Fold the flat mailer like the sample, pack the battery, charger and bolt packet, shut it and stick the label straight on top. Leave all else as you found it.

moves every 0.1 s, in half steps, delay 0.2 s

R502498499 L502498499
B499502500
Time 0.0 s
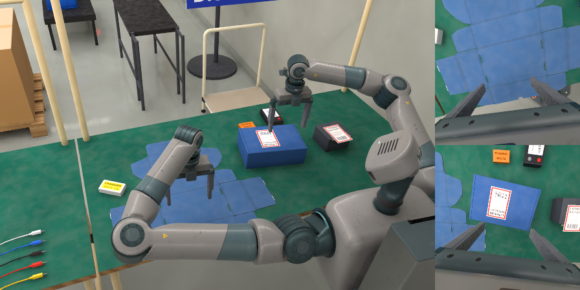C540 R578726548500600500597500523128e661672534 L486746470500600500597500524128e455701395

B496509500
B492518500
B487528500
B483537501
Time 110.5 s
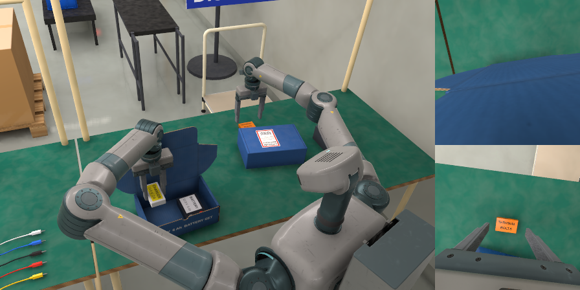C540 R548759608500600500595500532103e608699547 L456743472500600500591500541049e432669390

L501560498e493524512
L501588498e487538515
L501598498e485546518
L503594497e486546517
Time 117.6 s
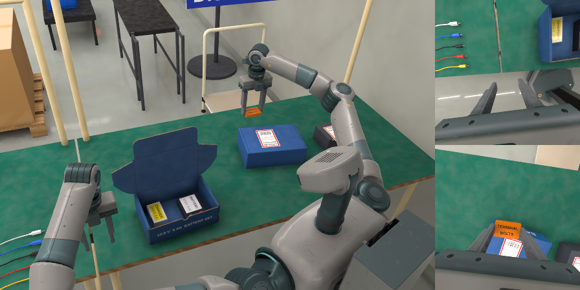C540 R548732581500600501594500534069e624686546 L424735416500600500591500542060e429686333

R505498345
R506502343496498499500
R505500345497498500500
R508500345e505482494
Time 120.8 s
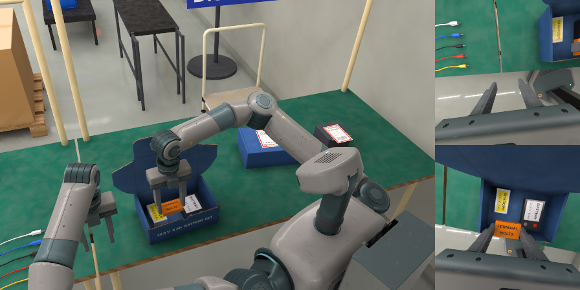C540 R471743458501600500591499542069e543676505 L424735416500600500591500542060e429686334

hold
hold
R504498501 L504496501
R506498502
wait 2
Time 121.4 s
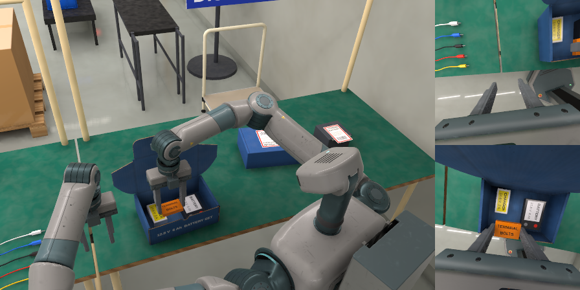C540 R471743458500600500591500542069e543676505 L424735416500600500591500542060e429686334

hold
hold
R503528500
R503560500
R503588500
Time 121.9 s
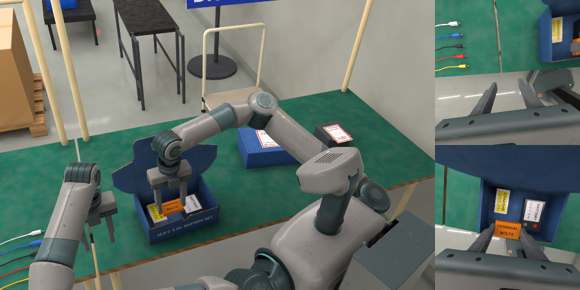C540 R472743459500600500591500542069e543676505 L424735417500600500591500542060e429686334

R503596500
R503594500
R504588498e488546505
R504574498
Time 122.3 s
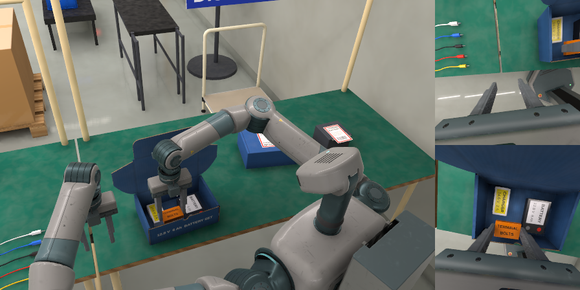C540 R472756459500600500591500542069e541684507 L424735417500600500591500542060e429686334

R503556500
R503532500
hold
R503504500
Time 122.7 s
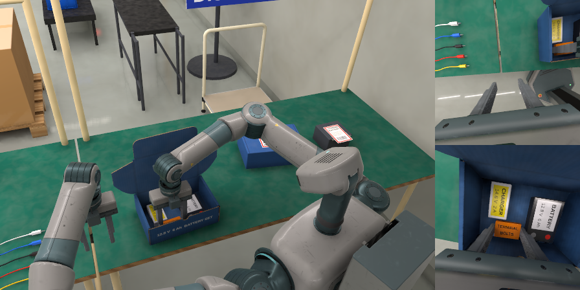C540 R472768459500600500591500542069e540689508 L424735417500600500591500542060e429686334

hold
hold
R503498500
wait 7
R503498500500500500509
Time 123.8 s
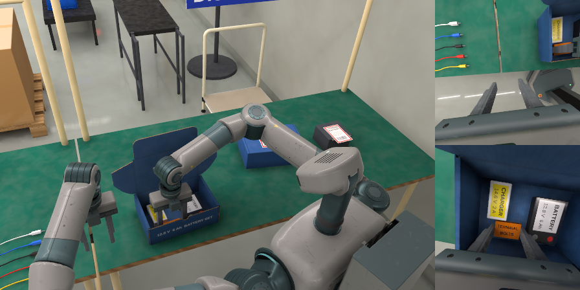C540 R472768459500600500591500542069e540689508 L424735417500600500591500542060e429686334

hold
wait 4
R503490500
R503458500
R503422500500500500504
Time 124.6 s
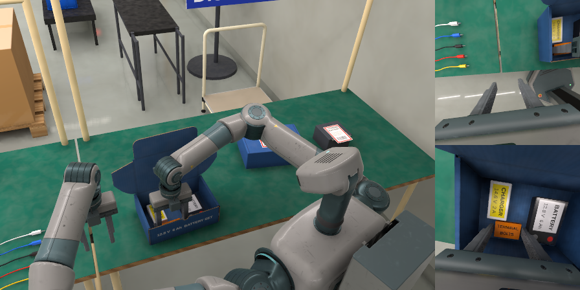C540 R472768459500600500591500542078e540689508 L424735417500600500591500542060e429686334

R503392500
R503378500500500500506
R503372500
R501380498
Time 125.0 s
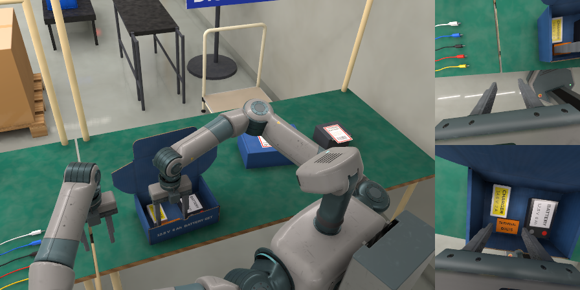C540 R472755459500600500591500542088e542682507 L424735417500600500591500542060e429686334

R501412498
hold
hold
hold
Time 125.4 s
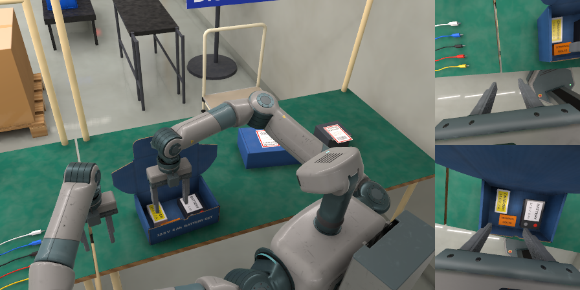C540 R471739459500600500591500542088e543674505 L424735417500600500591500542060e429686334

hold
hold
B499501499
B495506496
B486516490
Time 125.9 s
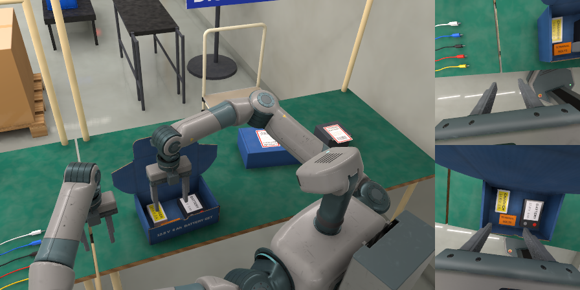C540 R472739459500600500591500542088e543674504 L424735417500600500591500542060e428686334

B476528483
B468538477
B463545473
R503498500 B460549470
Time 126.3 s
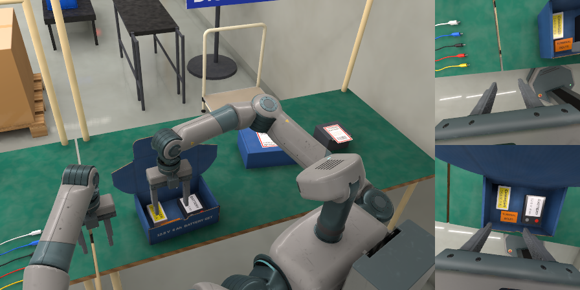C540 R472739451500600500593500538088e545674493 L423735411500600500593500538060e424686328

B460549469
B461547471
B465542474
B471535478
